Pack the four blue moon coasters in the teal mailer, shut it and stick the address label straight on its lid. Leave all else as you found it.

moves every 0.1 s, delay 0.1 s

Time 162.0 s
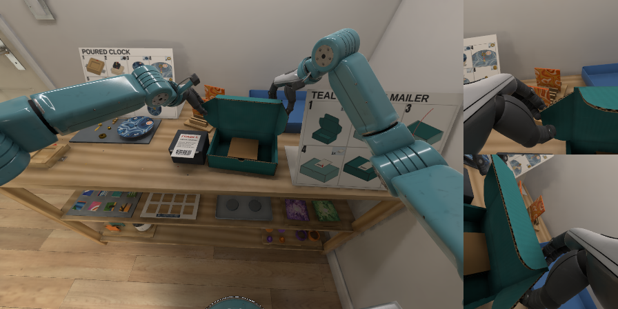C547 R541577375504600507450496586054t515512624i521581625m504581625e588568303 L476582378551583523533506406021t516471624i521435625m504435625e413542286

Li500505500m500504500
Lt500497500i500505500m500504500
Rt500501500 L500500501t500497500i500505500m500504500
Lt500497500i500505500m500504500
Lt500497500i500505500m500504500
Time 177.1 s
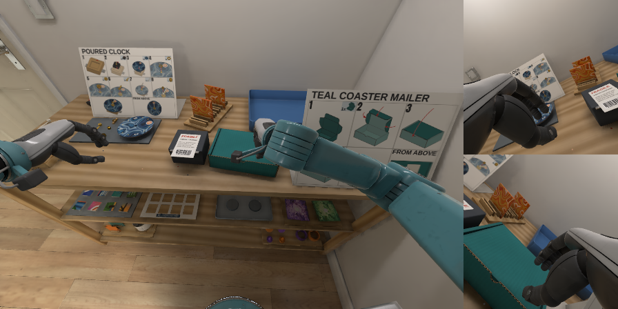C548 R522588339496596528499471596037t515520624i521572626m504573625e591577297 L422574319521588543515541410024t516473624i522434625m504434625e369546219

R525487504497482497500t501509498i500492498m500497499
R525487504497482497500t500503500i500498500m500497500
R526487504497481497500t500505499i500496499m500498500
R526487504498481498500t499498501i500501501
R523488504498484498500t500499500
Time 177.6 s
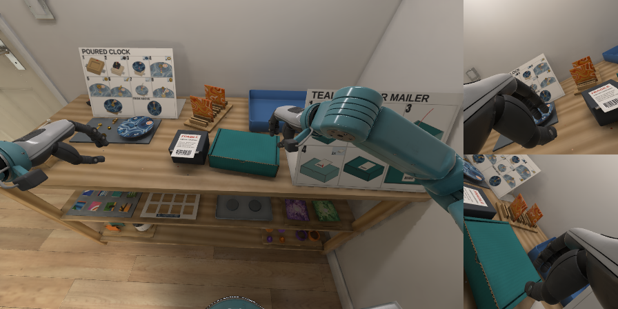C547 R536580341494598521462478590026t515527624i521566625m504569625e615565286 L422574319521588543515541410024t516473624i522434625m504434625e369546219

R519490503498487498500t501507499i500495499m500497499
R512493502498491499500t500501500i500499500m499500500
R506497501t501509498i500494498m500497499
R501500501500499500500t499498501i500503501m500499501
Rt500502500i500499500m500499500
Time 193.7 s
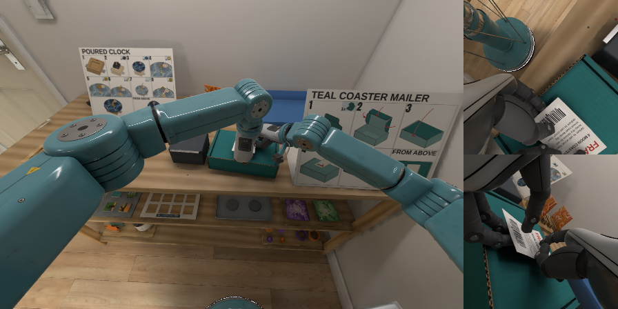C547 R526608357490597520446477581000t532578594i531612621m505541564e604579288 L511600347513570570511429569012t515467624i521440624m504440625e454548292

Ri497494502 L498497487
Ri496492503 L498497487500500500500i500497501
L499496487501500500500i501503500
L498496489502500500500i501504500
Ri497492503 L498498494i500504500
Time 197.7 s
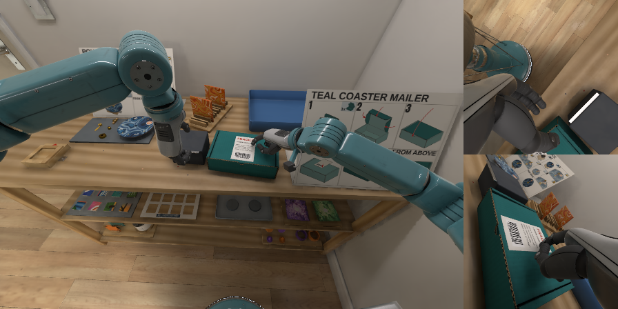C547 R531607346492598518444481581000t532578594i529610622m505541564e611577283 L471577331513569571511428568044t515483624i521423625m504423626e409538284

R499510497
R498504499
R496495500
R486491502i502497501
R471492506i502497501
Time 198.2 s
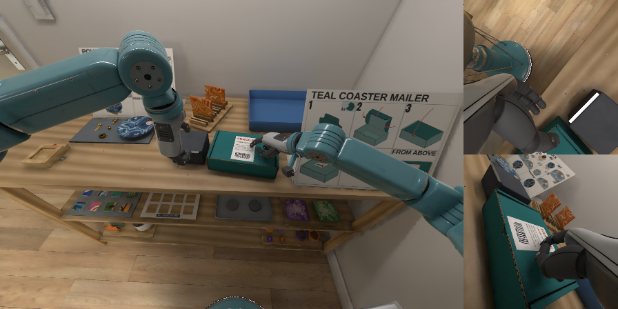C547 R528606346491598518445480581000t532578594i529610621m505541564e609578284 L471577331513569571511428569044t515483624i521423625m504423626e409538284

R469501506i500499500
R478510504
R490513502
R497509500
R500504499
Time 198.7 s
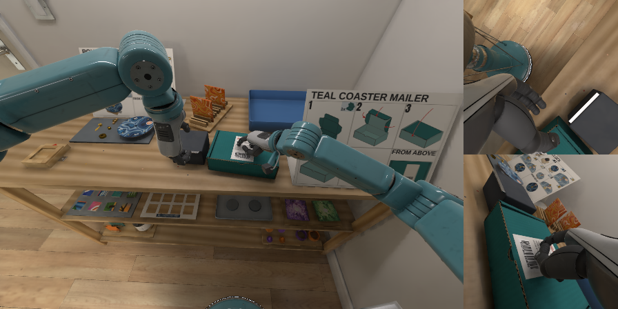C547 R519608348491598519445480581000t532578594i528611621m505541564e601582289 L471577331513569571511428568044t515483624i521423625m504423626e409538284

R500495497e501494504
R498491488
R495493476
R496502474
R497512482
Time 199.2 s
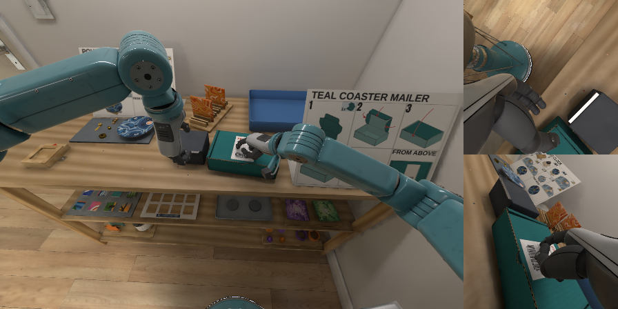C547 R517606341492598518444481581000t532578594i529610621m505541564e602581288 L471577331513569571511428568044t515483624i521423625m504423626e409538284

R499514491
R499509497
R501503499
R504494499
R514490498i502496502
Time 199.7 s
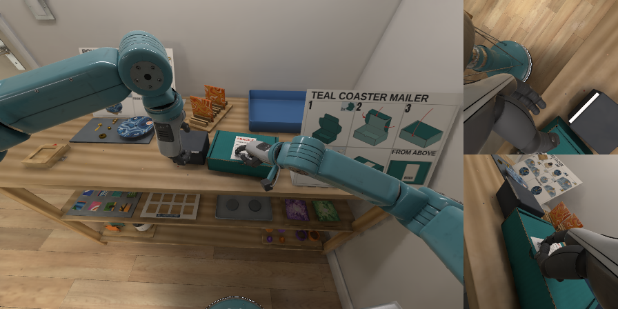C547 R518608337491598518445480581000t532578594i528612620m505541564e603583286 L471577331513569571511428569044t515483624i521423625m504423626e409538284

R527492495i501496502
R531501494i500499500
R521511496i499500500
R510513499
R504509500
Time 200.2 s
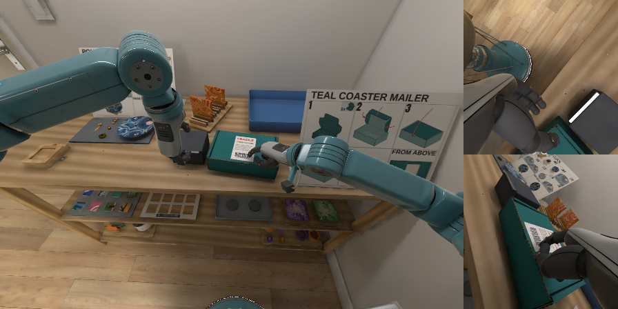C547 R528609335491598518444480580000t532578594i530611621m505541564e613579280 L471577331513569571511428568044t515483624i521423625m504423626e409538284

R502508500
R501507501
hold
Ri498495502
hold
R501505501i498494502
R501499502
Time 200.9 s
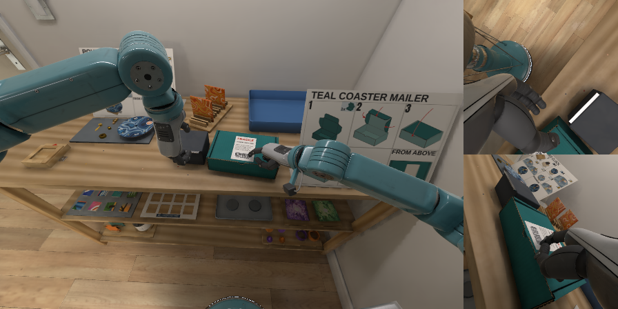C547 R529609335490598519444478580000t532578594i530612620m505541564e614579279 L471577331513569571511428568044t515483624i521423625m504423626e409538284

R502491503i498494502
R503482503i498494502
R506473500i499498501
R516467494i501502500e515476500
R526463489i501503499
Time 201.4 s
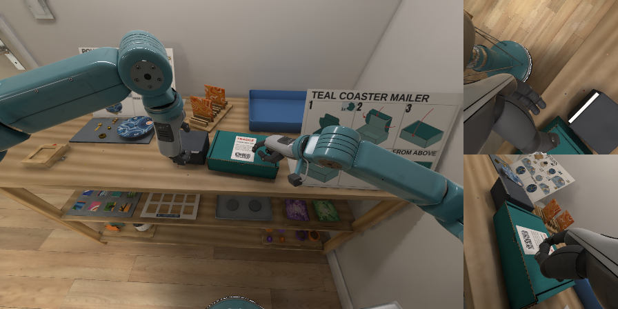C547 R532598335492598518444481581000t532578594i528607622m505541564e616573281 L471577331513569571511428568044t515483624i521423625m504423626e409538284

R532462486i501503499
R533463484
R529468486
R523475490
R512486495
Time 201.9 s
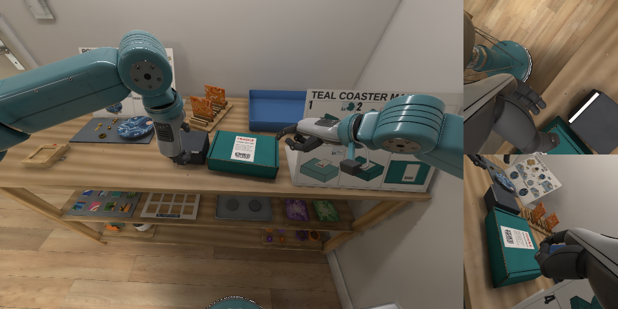C547 R547582329492598518444481581000t532578594i529610621m505541564e628558272 L471577331513569571511428568044t515483624i521423625m504423626e409538284

R504495498
hold
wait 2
Rt500499502
Rt499486515i498499501m500497511
Rt495462529i495497502m500510540
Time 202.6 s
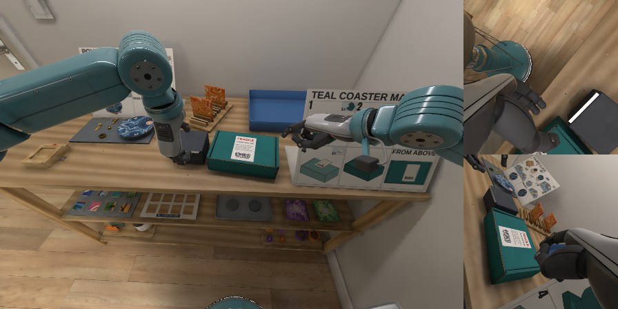C547 R549580328492598517444481581000t532577595i529610621m505540565e630554269 L471577331513569571511428568044t515483624i521423625m504423626e409538284

Rt489424528i493493503m499541557
Rt487433517i495496502m499565547
Rt488452502i497499501m499555521
Rt492475496
Rt496486496m500512499
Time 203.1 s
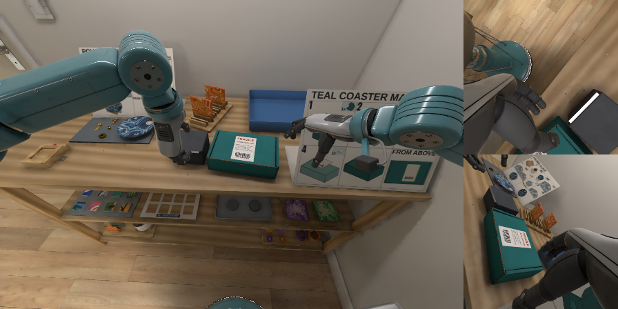C547 R549580328492598517444481581093t517496625i521606624m504601626e630554269 L471577331513569571511428568044t515483624i521423625m504423626e409538284

hold
Rm500503500
hold
Rt501499500
Rt500499500
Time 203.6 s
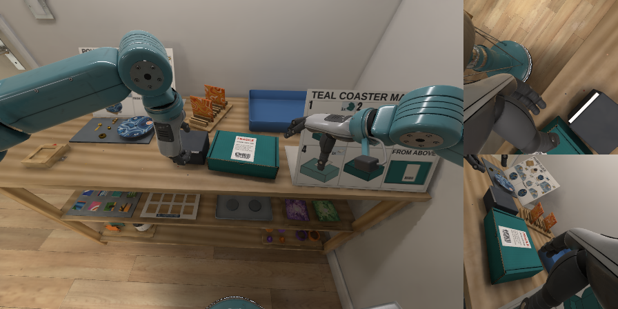C547 R549580328492598517444481581096t516488623i521606624m504606625e630554269 L471577331513569571511428568044t515483624i521423625m504423626e409538284

Rt501500500
Rt499500500
hold
hold
hold
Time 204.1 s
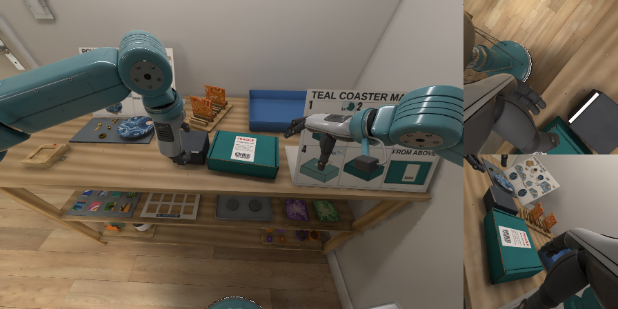C547 R549580328492598517444481581096t515487623i521606624m504606625e630554269 L471577331513569571511428568044t515483624i521423625m504423626e409538284

hold
hold
hold
hold
hold
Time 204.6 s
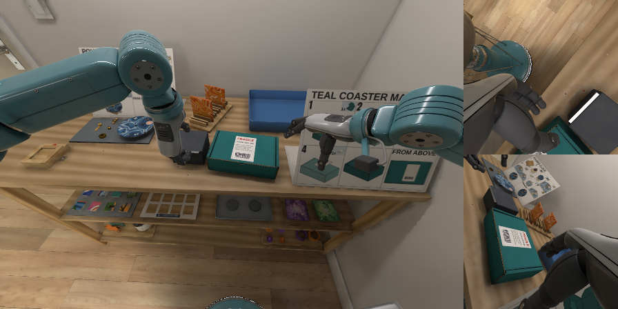C547 R549580328492598517444481581096t515488623i521606624m504606625e630554269 L471577331513569571511428568044t515483624i521423625m504423626e409538284

done
